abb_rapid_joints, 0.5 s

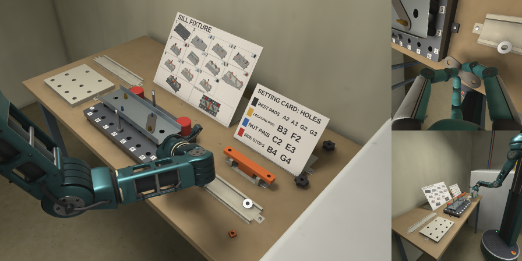R joints 63 14 75 68 -98 88, 392 -238 83, 39 29 -88, -72 -50 -48, 15, tips 0 -5 146, 18 10 153, -19 11 153. Torso joints 824. Base. Camera -233 -387 776, 75 9 -66, 13 -99 1
MoveAbsJ [63.2,14.4,75.3,68.4,-97.7,87.6], vmax, fine, tool0;
g_MoveTo 15.1;
Set_thumb [0.0,-4.8,146.2];
Set_index [18.1,10.4,153.0];
Set_middle [-19.0,11.0,152.7];
Set_torso [824.3];
Set_base [0.0,0.0,0.0];

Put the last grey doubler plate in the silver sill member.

MoveAbsJ [45.4,9.6,95.5,62.9,-78.4,113.4], vmax, fine, tool0;
g_MoveTo 0.4;
Set_thumb [0.0,-4.3,146.3];
Set_index [0.2,0.5,143.1];
Set_middle [-1.1,1.0,143.3];
